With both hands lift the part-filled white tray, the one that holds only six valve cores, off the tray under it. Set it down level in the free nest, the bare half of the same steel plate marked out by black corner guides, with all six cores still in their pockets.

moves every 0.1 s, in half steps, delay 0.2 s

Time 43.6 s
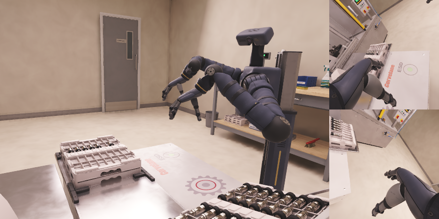C513 R513557574500600500403500522096t515488623i521606624m504606625r487607622l472604602e556504648 L522562491500600500598500478096t515512623i521394624m504394625r487393622l472396602e597558442

hold
Rt507504501i500503499m500501500
Rt537527501i501509496m500509499r500504499
Rt558557487i503525486m500522495r499513495l497504497
Rt550581467i505530479m500538483r497528485l494509493
Rt509587453i504527478m500535479r496531480l490516486
Rt485560465i503516485r496521484l491516485
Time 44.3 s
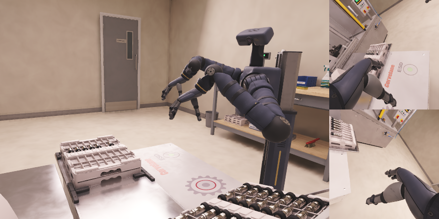C513 R513557574500600500403500522088t553513623i522615620m504617624r487612620l471605602e556504648 L522562491500600500598500478096t515512623i521394624m504394625r487393622l472396602e597558442

Rm501509491r498511489l494511489
Rt487510495r499504495l497505494
Rt492505498l499503496 Lt500499500i500501500m500501500r500501500
R498496498498502500500i500501498l499503497 L500496498496502500500t500491501i500509501m500509500r500509500l500507504
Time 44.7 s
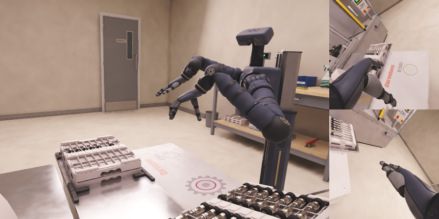C513 R513557574500600500403500522033t563599577i526642599m504652603r483643600l462620589e556504648 L522562491500600500598500478096t515512623i521394624m504394625r487393622l472396602e597558442

R495490492492504503500 L498492494490506499500t500488501i500513501m500512500r500512500l500509505
R493486488488504503500t499501499 L497488492486508499500t500485501i500514501m500512500r500512500l501509504
R493486486488504503500i500500499 L497488490484510499500t500487500i500512500m500512500r500512500l501510504
R493484486488506503500t500500499i500500499l500499501 L495486488484512499500t500488500i500511500m500512500r500512500l500508502
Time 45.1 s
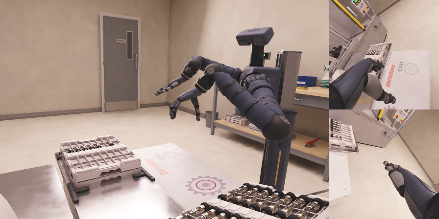C513 R512556573499600497403500524029t556603575i527642599m505653602r483645597l460623585e556503648 L522561490500600496597499476086t515504624i521404625m504402625r487401622l472401605e596556441

R491482485486506503500 L495486488484512499500t500488500i500511500m500512500r500512500l500509502
R489482483484506503500i500501499 L495484488482512499500t500495500i500505500m500507500r500506500
R489482483484508505500i500504495 L493482488480514497500t500497500i500505500m500505500r500505500l500505500
R489480483484508505500 L493482488480514497500t500497500m500504500r500504500l500504500
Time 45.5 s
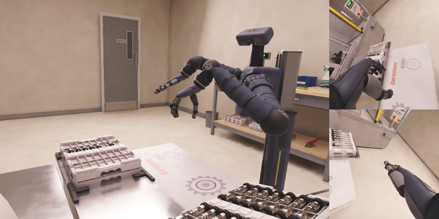C513 R510552570497599488404500527027t555604574i526639602m505653602r483645597l460623585e556504648 L521558487500599484595495468056t515488624i521419626m504417625r488417622l472413609e594550440

R489480483482506503500 L493480486478516498500t500493499i500505499m500502499l500504500
R489480481480506503500i501503496 L493478486478516498500t500498500i500501500m500501500
R487478481480508505500 L491478487478518498500t500492499i500504500m500503500
R485478479480508505500 L489478487478518498500t500502500i500498500m500501500
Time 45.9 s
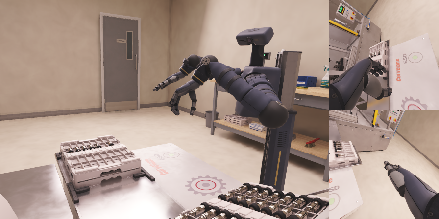C513 R507547565492596474406501533028t556604574i526640601m505653602r483645597l460623585e555505647 L519553483498594467590487458043t515482624i521425625m504423625r488422622l472420610e590541438

R484478477478508504500 L489478485476520496500
R484476477476508504500i500503496 L487476485476520496500m500499500
R483476479476510506500 L487474487476520496500
R483476479476510506500 L485474487476522496500
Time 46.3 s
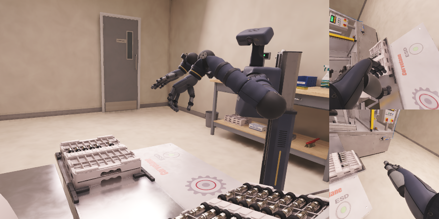C513 R504543560488592462407503538028t556604574i527640601m505653602r483645597l460623585e555506647 L517549480495588453584478450042t515481624i521424625m504424625r488423622l472420610e588535438

R482476477474508504500 L483474487476524494500
R482476477474508504500 L483474487476524494500
R480476477474508504500 L481474489476524494500
R480476477472508504500 L479474489478526494500
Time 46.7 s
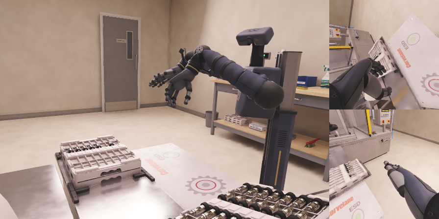C513 R500537554482583447410508543028t556604574i526641601m505653602r483645597l460623585e554508646 L514543476489578439573464442045t515483624i521423625m504424625r488423622l472420610e585526439

R481478479472508504500 L479476489477528492500
R481478479472508504500 L477476492477528492500
R479476479470508504500 L476476494477528492500
R479478479470506504500 L476478494477528492500
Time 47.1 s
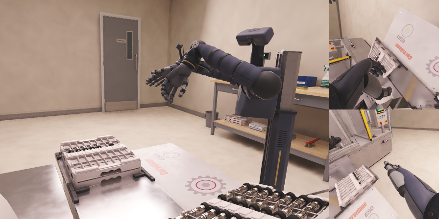C513 R494531548475568431413515547028t556604574i526641601m505653602r483645597l460623585e553512645 L508536473479566428557448436045t515483624i521423625m504424625r488423622l472420610e582516440

R479478481470506504500 L476478496477528492500
R479478481468506502500 L474480498479530491500
R479480481468506502500 L474482498479530491500e489480509
R479482483468506502500 L472484498481530491500e489482509
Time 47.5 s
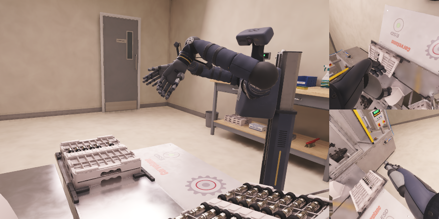C513 R490526544470553421414522547028t556604574i526641601m505653602r483645597l460623585e552515644 L503531472468556423541435436045t515483624i521423625m504424625r488423622l472420610e580511442

R479484485468504502500 L470484500481530491500e487480511
R477484488468504502500 L472486502481530491500
R477484488468504502500 L472488504483530489500
R479486487468502500500 L472492504485530489500
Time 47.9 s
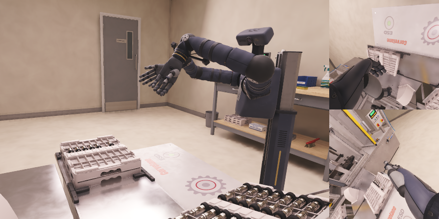C513 R485521540466532412416531544028t556604574i526641601m505653602r482645597l460623585e551521642 L496527471454547425522424439045t515483624i521423625m504424625r488423622l472420610e577506445

R479488489468502500500 L472492504485530491500
R477490492468502500500 L472494506485530491500
R479492491468502500500 L472496508487530491500
R478494494470500498500e499520490 L474498508487530491500
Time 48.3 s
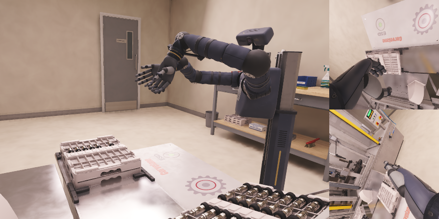C513 R480517537464510407416540537028t556604574i526641601m505653602r482645597l460623585e550529640 L489525473441542431502416446045t515483624i521423625m504424625r488423622l472420610e574502447

R479494493470500498500e500506496 L475500510487528491500
R480494495470500498500e500506496 L477502510489528491500
R480498495470498498500e502518494 L477502510491528491500
R478500498472498498500e501518492 L479504509491526491500
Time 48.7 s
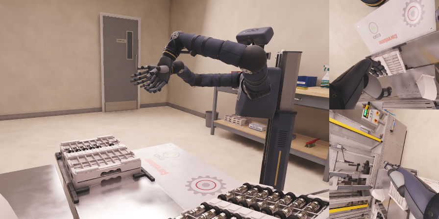C513 R475514535464488408417548527028t556604574i526641600m505653602r482645597l460623585e550533638 L483525475429540442485411456045t515483624i521423625m504424625r488423622l472420610e572498450

R480502499472498498500e499518488 L479506509491526493500
R482502499474498498500e499518486 L481506511493526492500
R482502497474496498500e501518486 L483506509493524492500
R480502499474496498500e501518484 L485508509493524492500
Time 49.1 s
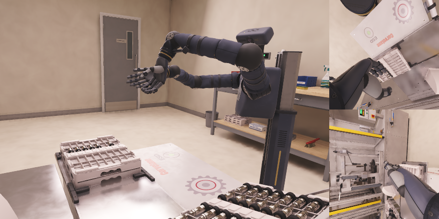C513 R470514535465468412417554514028t556604574i526641600m505653602r482645597l460623585e550537636 L477526478421542455471410467045t515483624i521423625m504424625r488423622l472420610e569497452

R480506499476496496500e505532480 L485508509495522492500
R482506499478496496500 L485508511495520492500
R484506501480496497500 L487508511496520494500
R484506503480498497500 L489508509498520494500
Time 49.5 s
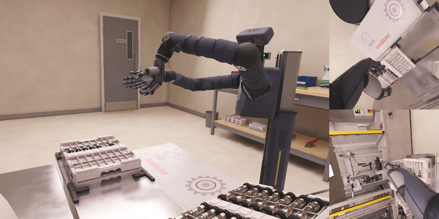C513 R466514535467453418418557500028t556604574i526641600m505653602r482645597l460623585e551542633 L474528480417545467461411478045t515483624i521423625m504424625r488423622l472420610e567496453

R484506501480498497500 L491508509498518494500
R484508499482496497500 L491508509498516496500
R486508501484496497500 L491508509498516496500
R490504501488498497500 L494504506498512496500
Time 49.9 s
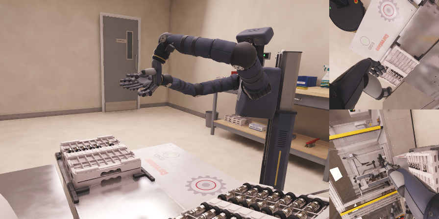C513 R462515535468441426419558489028t556604574i526641600m505653602r482645597l460623585e552549627 L471530483415548478454412486045t515483624i521423625m504424625r488423622l472420610e565496455

L498500502
hold
hold
hold
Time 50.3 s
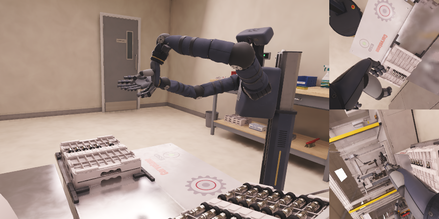C513 R460516535468435431420558483029t556604574i526641600m505653602r482645597l460623585e553552623 L469531484415550485451413492045t515483624i521423625m504424625r488423622l472420610e564496455

R500504500 L500502500
R500510500e500510500 L500510500e498514498
R500518500e500520500 L500520500e498526498
R500528500e500528500 L500528500e500532500
R500534500e500536502 L500536500e500536500
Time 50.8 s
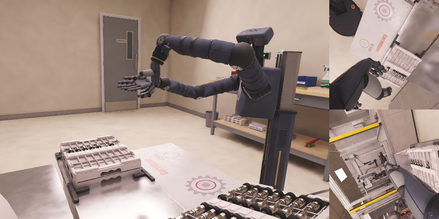C513 R460517535468435431420558483029t556604574i526641600m505653602r482645597l460623585e553553623 L469532484415550485451413491045t515483624i521423625m504424625r488423622l472420610e564497455

R500542502e500544500 L500542500e500542500
R500550502e502550500 L500550500e500546498
R500552500e502548500 L500552500e500544498
R500546500e500544500 L500546500e500542500
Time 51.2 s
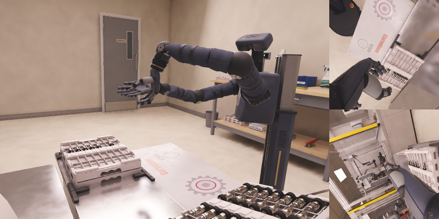C513 R460524535468436431420558483029t556604574i526641600m505653602r482645597l460623585e553560623 L469540484415550485451413491045t515483624i521423625m504424625r488423622l472420610e564505455

R502544500e500544500 L502542502e500542500
R502542500e500544500 L502542502e500542500
R500542500e500542500 L500542500e500544500
R500542500e500542500 L500542500e500544500
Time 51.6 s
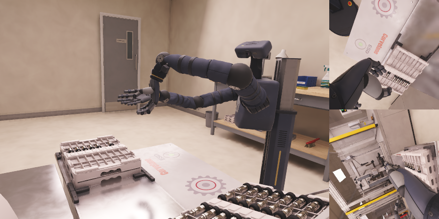C513 R460535535468436431420558483029t556604574i526641600m505653602r482645597l460623585e553571623 L469551484415550485451413491045t515483624i521423625m504424625r488423622l472420610e564515455

R500540500e500540500 L500540500e500542500
R500540502e500542500 L500540500e500540500
R500538502e500540500 L500538500e500540500
R500538500e500538500 L500538500e500540500
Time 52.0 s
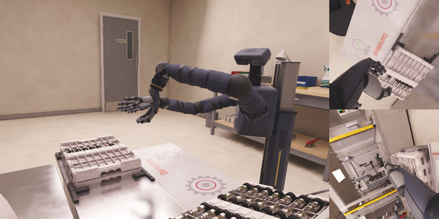C513 R460545535468436431420558483029t556604574i526641600m505653602r482645597l460623585e553580623 L469560484415550485451413491045t515483624i521423625m504424625r488423622l472420610e564524455

R502540500e500540500 L502540500e500540500
R502540500e500540500 L502538500e500540500
R500540500e500540500 L500538500e500540500
R500540500e500540500 L500540502e500540500
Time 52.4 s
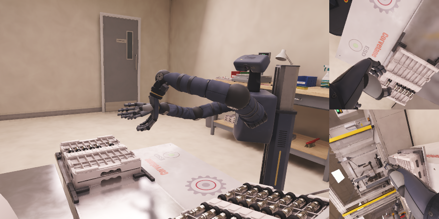C513 R460555535468436431420558483029t556604574i526641600m505653602r482645597l460623585e553591623 L469570484415550485451413491045t515483624i521423625m504424625r488423622l472420610e564535455

R500540500e500540500 L500540502e500540500
R500538500e500538500 L500538500e500540500
R500538500e500540500 L500540500e500540500
R500538500e500540500 L500540500e500540500
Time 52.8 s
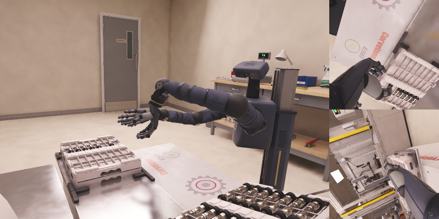C513 R460563535468436431420558483029t556604574i526641600m505653602r482645597l460623585e553600623 L469579484415550485451413491045t515483624i521423625m504424625r488423622l472420610e564544455

R500540502e500540502 L500540500e500540500
R502540502e500540502 L500538500e500540500
R502538500e500540500 L502538500e500538500
R500532500e498534500 L502532500e500536502
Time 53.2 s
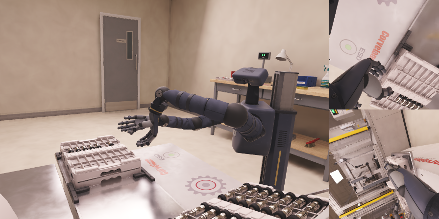C513 R460571535468436431420558483029t556604574i526641600m505653602r482645597l460623585e553606623 L469586484415550485451413491045t515483624i521423625m504424625r488423622l472420610e564551455

R500524500e496528500 L500524502e500532502
R500514500e498518500 L500514502e498520502
Re500506500
Ri500500499
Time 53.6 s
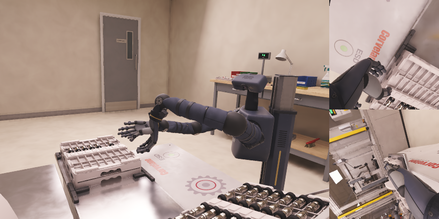C513 R460578535468436431420558483029t556604574i526641600m505653602r482645597l460623585e553614623 L469594484415550485451413491045t515483624i521423625m504424625r488423622l472420610e564559455

L500500500
hold
Ri501504495
L498500500502500496500r500502500l500503500
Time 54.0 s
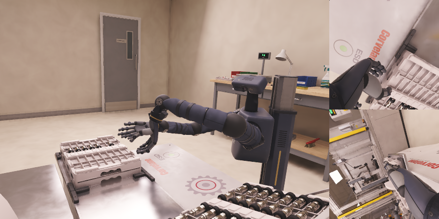C513 R460579535468436431420558483028t556604574i526639602m505653602r482645597l460623585e553615623 L469594484415550485451413491045t515483624i521423625m504424625r488423622l472420610e564560455

L490500499503500486500t500492500i500504500m500502500
L482502497504500476500t500496500m500504500r500504500
Ri500503496 L477504492506500472500t500499500i500501500m500501500l500502500
L475508488506500472500t501491499i500505500m500503500r500504500l500503500
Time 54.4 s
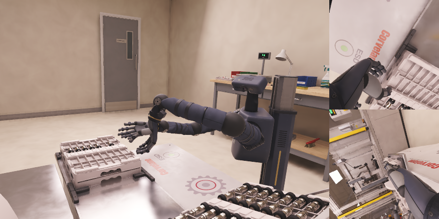C513 R460579535468436431420558483028t556604574i527640601m505653602r482645597l460623585e553615623 L469594484417554485447416490043t515482624i521424625m504424625r488424622l472423610e562559457

L477514488504500474500t500498500i500503500m500503500r500502500
L481518489504500476500t500492499i500505500
R500500502 L487518493505500480500t501482495i500510498m500506499
L494518496503500486500t499503500i500499500m500500501
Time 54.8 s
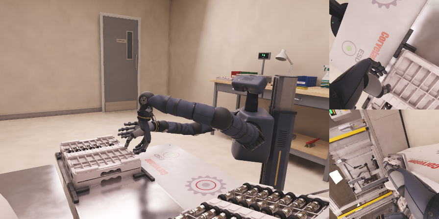C513 R460579535468436431420558483028t556604574i526641601m505653602r482645597l460623585e553615623 L464597482431571488430430487031t516474624i521429625m504428625r488428622l472426610e552556467

L498518498t499509502m500499501
L498518498t499513502i500494501
L500514498t500506502i500498501m500499500
L500512500t501503501
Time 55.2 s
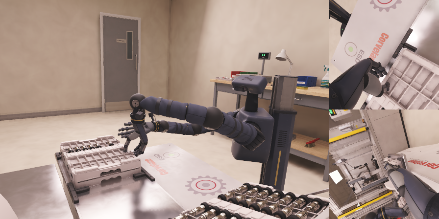C513 R460579535468436431420558483028t556604574i526641601m505653602r482645597l460623585e553615623 L462601481439579490422438486028t515473623i521431625m504430626r488428622l472426610e547558473

Li500501500
hold
Lt500499500
hold
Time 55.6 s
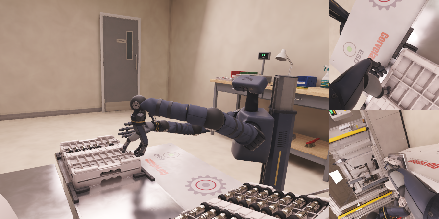C513 R460579535468435431420558483028t556604574i526641601m505653602r482645597l460623585e553615623 L463602481439578490423438486036t515480625i521429626m504429626r488428622l472426610e547558472

Lt501498500
hold
R498502498 Lt501497500
R496504498
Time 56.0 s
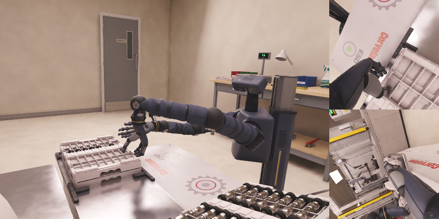C513 R460579535468435431420558483028t556604574i526641601m505653602r482645597l460623585e553615623 L463602481439578490423438486035t515479625i521429625m504429626r488428622l472426610e547558472

hold
Lt501497500
Lt501496500
Lt500497500i500501500m500502500r500501500
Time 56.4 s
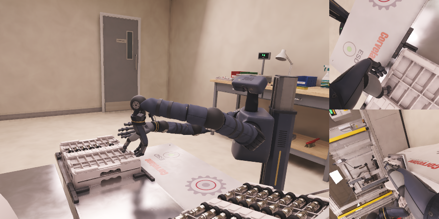C513 R460579535468435431420558483028t556604574i526641601m505653602r482645597l460623585e553615623 L463602481438578490423438486035t515479625i521429625m504429626r488428622l472426610e547558472

L498504504500500500500t500494499i500503499m500502499r500507500l500507500
L501498512498500504500t501492498i500504499m500503499
R500500500 L503496512497500508500
L502498506497500510500t499493499i500502500l500502500
L502500500499500512500r500501500
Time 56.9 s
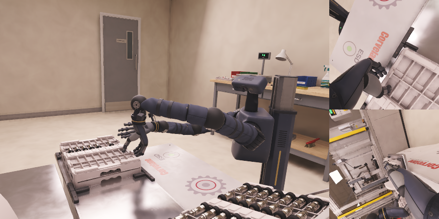C513 R460579535468436431420558483028t556604574i526641600m505653602r482645597l460623585e553615623 L463602483436576489425436486029t516476624i521433625m504431625r488434622l472432610e549557471

L502502498499500512500t499495499i500502500m500501500r500501500l500502500
L502502498497500514500t500493499i500503500m500502500r500502500
L500502498497500514500t501492498i500504499m500503499l500502500
L498502496497500514500t500495499i500503499m500502500
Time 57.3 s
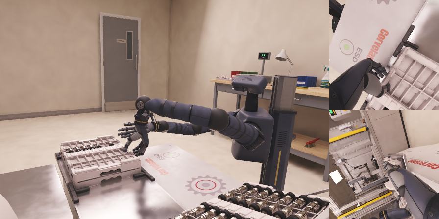C513 R460579535468436431420558483028t556604574i526641600m505653602r482645597l460623585e553615623 L463601483431571488430430487025t515473624i521434625m504432625r488436622l472434610e552558467

L498504494497500516500t500497499m500501500
L495506492497500518500i500503500m500499501
L495506492495500520500m500499500
L494506494495500518500t500497500
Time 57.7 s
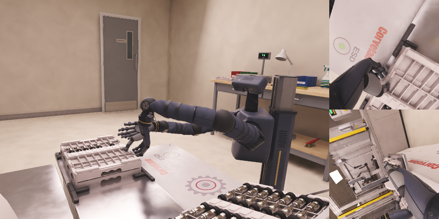C513 R460579535468435431420558483028t556604574i526641600m505653602r482645597l460623585e553615623 L463601482423563486438422489022t516471623i521432625m504435625r488437622l472435610e556558463

L494506494497500516500
L491506493499500512500
L489506493498500506500t500496499i501506499m500502500r500502500l501502500
hold
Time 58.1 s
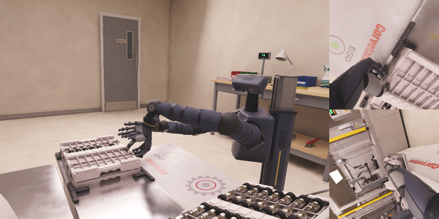C513 R460579535468435431420558483028t556604574i526641600m505653602r482645597l460623585e553615623 L463601482416552485449415490023t516470624i520432625m504434625r488437622l472435610e560560458

hold
hold
hold
hold
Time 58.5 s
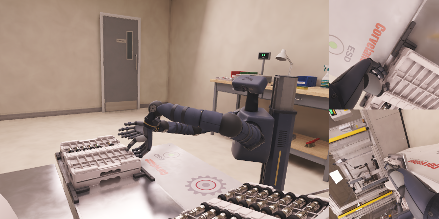C513 R460579535468435431420558483029t556604574i526641600m505653602r482645597l460623585e553615623 L463601482415551485450414490021t515470623i520432625m504436625r488439622l473437610e560560458

R496504498
hold
R498504496
hold
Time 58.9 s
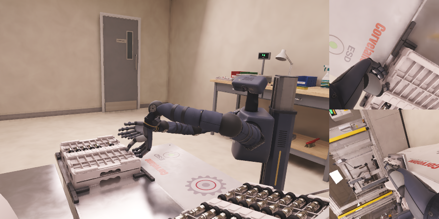C513 R460579535468435431420558483029t556604574i526641600m505653602r482645597l460623585e553615623 L463601482415551485450414490021t516470623i520432625m504436625r488439622l473437610e560560458

hold
hold
hold
hold
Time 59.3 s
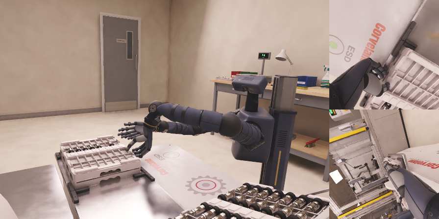C513 R460579535468435431420558483029t556604574i526641600m505653602r482645597l460623585e553615623 L463601482415551485450414490021t516470623i520432625m504436625r488439622l473437610e560560458

hold
hold
hold
hold
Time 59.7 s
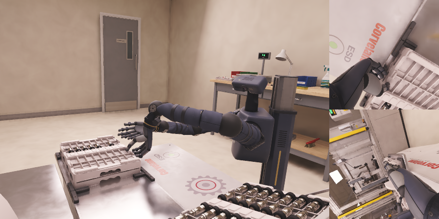C513 R460579535468435431420558483029t556604574i526641600m505653602r482645597l460623585e553615623 L463601482415551485450414490021t516470623i520432625m504436625r488439622l473437610e560560458

hold
hold
hold
hold
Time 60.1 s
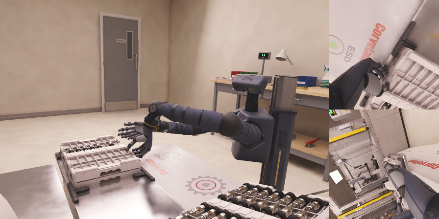C513 R460579535468435431420558483029t556604574i526641600m505653602r482645597l460623585e553615623 L463601482415551485450414490021t516470623i520432625m504436625r488439622l473437610e560560458

hold
hold
hold
hold
